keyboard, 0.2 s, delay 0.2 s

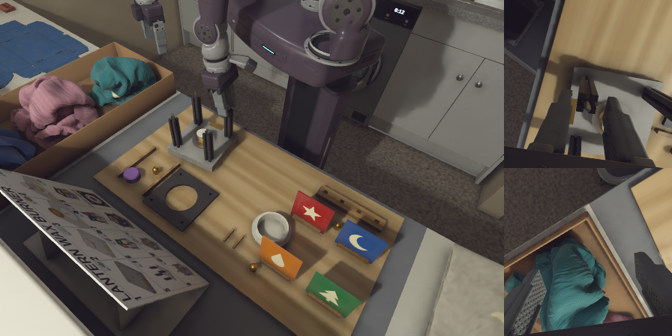R -271 514 909, 0 100 0, 56 0 -83, 94. L -39 571 682, 16 98 -8, -47 1 -89, 34. Base. Camera 720, 4 78 63, 100 -6 0

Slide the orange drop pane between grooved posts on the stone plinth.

L> d8 r12 s21 e1
